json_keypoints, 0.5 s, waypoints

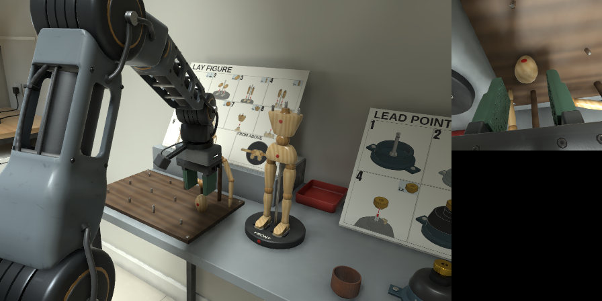R 461 168 73, 9 2 -100, -13 99 0, 45. Base. Camera -28 -338 387, 72 63 -31, 67 -75 3
{"arm": {"points": [450.3, 165.8, 192.5, 465.0, 135.7, 72.9, 456.5, 199.7, 73.1]}, "base": [0.0, 0.0, 0.000]}

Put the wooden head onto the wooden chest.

{"arm": {"points": [455.9, 165.3, 148.9, 470.3, 135.1, 29.2, 462.5, 199.1, 29.5]}}
